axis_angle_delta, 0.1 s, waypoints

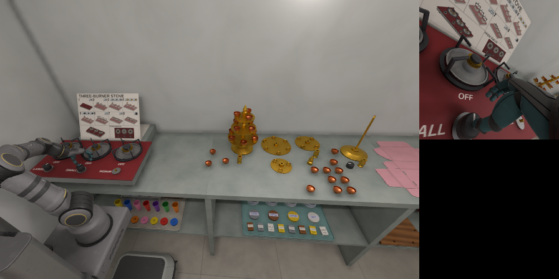R 375 212 984, 1 0 -100, 80 -60 1, 48, tips 13 9 105, 18 69 105, 4 69 105. Base. Camera -296 -562 1678, 78 9 -61, 8 -100 -4

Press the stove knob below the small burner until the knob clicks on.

position: -0.1 0.0 -0.7; rotation: -0.01 0.83 -0.56 0.9; gripper: 4.9; thumb: 0.1 0.0 0.0; index: 0.0 0.0 0.0; middle: 0.0 0.0 0.0
base: 0.0 0.1 0.0
